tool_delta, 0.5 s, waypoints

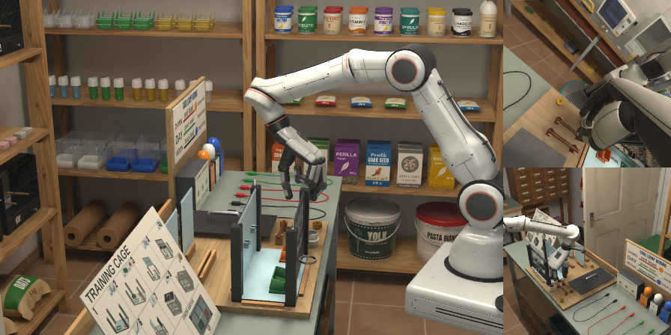R 123 742 1934, -15 98 -9, 98 14 -12, 25, tips 21 44 176, 34 89 178, 9 89 178, -14 57 93, -30 55 84. Base. Camera 889, 0 32 95, 100 1 0

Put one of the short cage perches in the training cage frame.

R511511574502501506499t500500500i500500500m500500499r500500500l500500499 B500500500
